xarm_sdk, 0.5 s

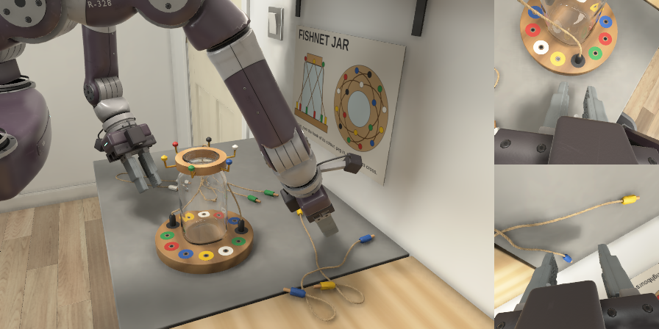R 617 -249 72, 53 24 -81, 9 94 34, 56. L 322 -34 95, 26 -55 -79, -90 -44 0, 23. Base. Camera 235 -812 487, 34 84 -42, 93 -37 0
right.set_servo_cartesian([617.1, -249.0, 72.1, 157.4, 28.1, 163.4])
right.set_gripper_position(508)
left.set_servo_cartesian([322.0, -34.0, 94.7, 179.7, -37.5, -64.0])
left.set_gripper_position(209)
base.move(0.0, 0.0, 0.0)

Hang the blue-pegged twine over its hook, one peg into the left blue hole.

right.set_servo_cartesian([678.5, -257.2, 71.0, 171.7, 43.8, 181.1])
left.set_servo_cartesian([322.1, -34.2, 94.6, 179.8, -37.5, -63.9])
base.move(0.1, 0.0, 0.0)
